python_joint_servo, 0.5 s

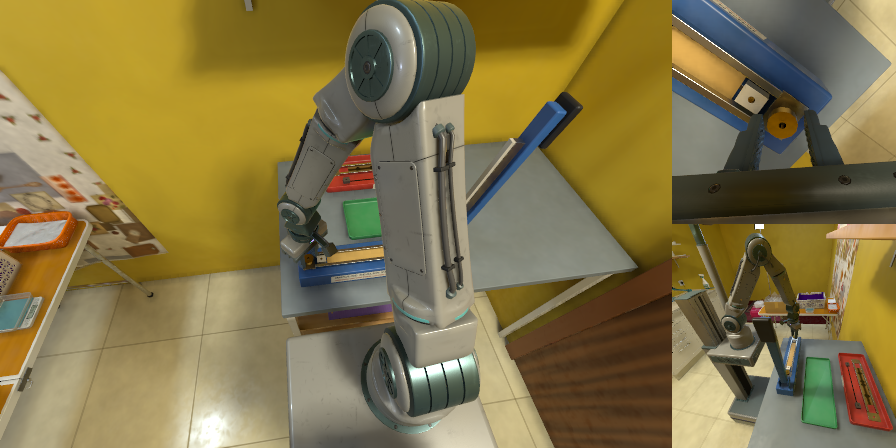R joints -4 29 26 134 -33 23 16, 378 160 91, 0 0 -100, -66 75 0, 36. Torso joints 578. Base. Head -8 54. Camera -4 140 760, 58 -8 -81, -14 -99 0
arm.servo_j([-0.072, 0.506, 0.446, 2.339, -0.572, 0.395, 0.281])
arm.gripper.move(0.036)
torso.move(0.578)
base.move(0.000, 0.000, 0.000)
head.move(-0.141, 0.943)

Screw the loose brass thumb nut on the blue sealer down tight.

arm.servo_j([0.158, 0.587, 0.720, 2.335, -0.865, 0.502, -0.552])
